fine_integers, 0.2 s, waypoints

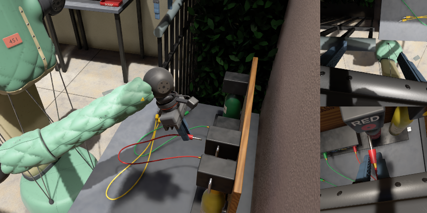R 940 -75 319, 41 8 -91, 19 -98 0, 13. L 581 451 463, 0 0 -100, 0 -100 0, 110. Base. Camera 1188 -659 993, -38 65 -66, 88 48 -3
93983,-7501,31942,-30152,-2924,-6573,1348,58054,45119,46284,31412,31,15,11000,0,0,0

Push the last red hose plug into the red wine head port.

95170,-7439,31828,-30162,-2933,-6588,16,58057,45136,46271,31408,31,13,11000,0,-1,-5
